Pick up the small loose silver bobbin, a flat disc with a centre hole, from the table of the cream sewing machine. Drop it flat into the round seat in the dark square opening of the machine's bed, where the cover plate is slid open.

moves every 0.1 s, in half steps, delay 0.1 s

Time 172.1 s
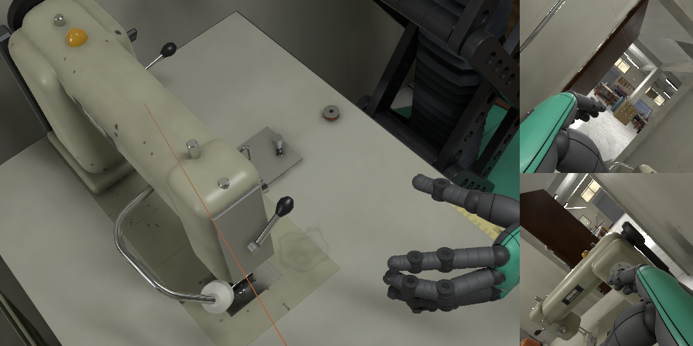C556 R467669463526506404404497474096t515488623i521606624m504606625r487607622l472604602e543641560 L522649332405503530530527592096t515512623i521394624m504394625r487393622l472396602e634633393

hold
Lm500502500
Li498500500m500519499r500511501l500502501
Li496500500m500544485r500542494l502524507
Li495500500m502555462r502563467l506554496
Lm502541456r503550448l507561468
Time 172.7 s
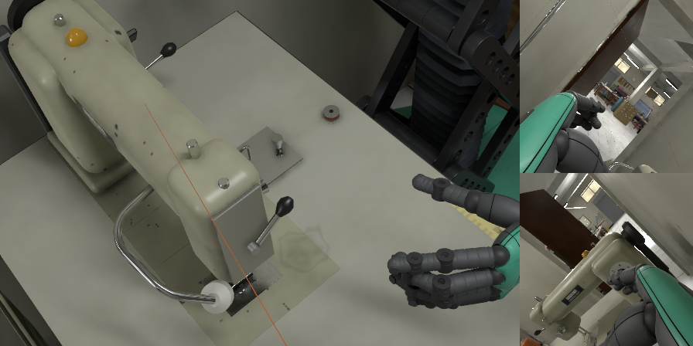C556 R467669463526506404404497474096t515488623i521606624m504606625r487607622l472604602e543641560 L522649332405503530530527592086t515512623i518395624m504428617r487423620l473411608e634633393

Li498500500m502517469r502523457l505538455
Ll501511465
Lm500501494l500500486
Lm500500496r500500498l501500497
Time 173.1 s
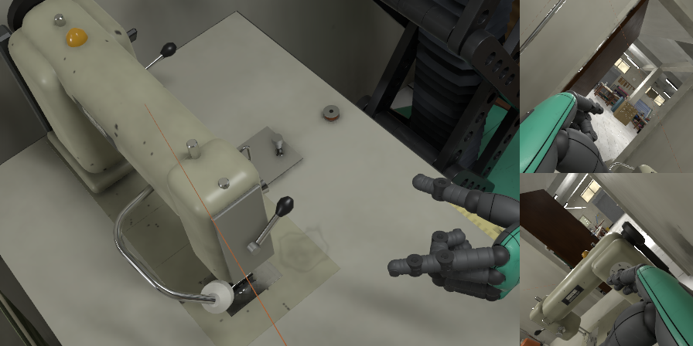C556 R467669463526506404404497474096t515488623i521606624m504606625r487607622l472604602e543641560 L522649332405503530530527592072t515512623i515395624m506456578r490461571l478462564e634633393

Lr500500498l501500498e497508505
Lr500500498e494518515
Lr500500498e490526522
Ll500500499e488528524
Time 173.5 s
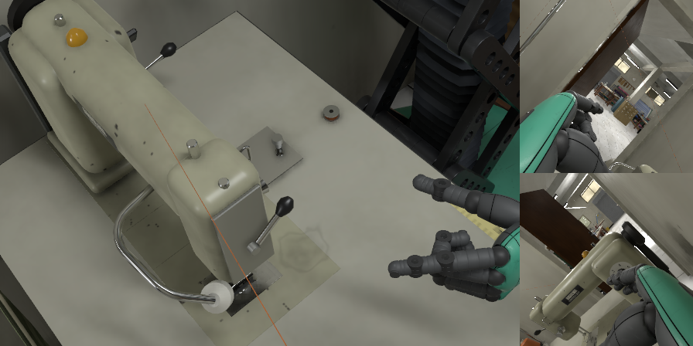C556 R467669462526506404404497474096t515488623i521606624m504606625r487607622l472604602e543641560 L522649332405503530530527592072t515512623i515395624m506456575r490461568l479462561e634635394

L500498500r500500499e486528523
L499502506500500498500t500496501i500504501r500499498l500499499e490520522
L492512523500498490500t500490501i500509501l500499499e506504516
L487522546501496480500t500489501i500512501e525488516
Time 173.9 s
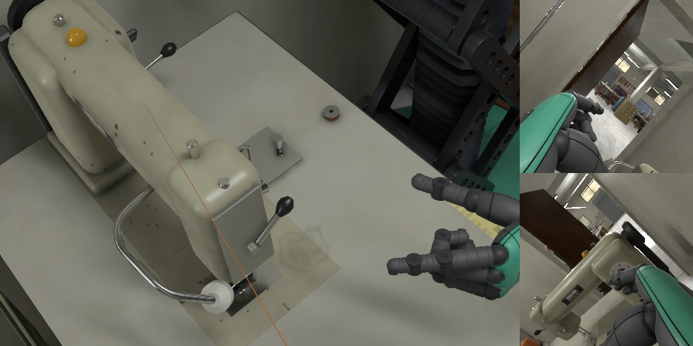C556 R467669462526506404404497474096t515488623i521606624m504606625r487607622l472604602e543641560 L521650333405504530530526592068t515510624i515397625m506456575r490460567l479461560e631641399

L481534576503494472500t500487500i500513500
L482542599502494467500t500488500i500513500
L487548612501494463500t500488500i500513500
L490546617501494461500t500486500i500512500
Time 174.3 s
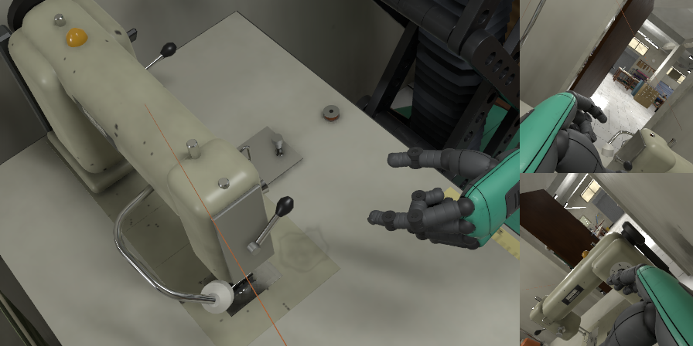C556 R467669462526506404404497474096t515488623i521606624m504606625r487607622l472604602e543641560 L518659350407525526530518593044t515494624i516414625m506456575r490460566l479461560e638637404

L492546617502494459500t500493500i500506500m500500499
L494546618502494457500t500501500i499500500
L496546616501494455500t500499500i500502500e503478472
L498548617499492454500t500497500e487504478
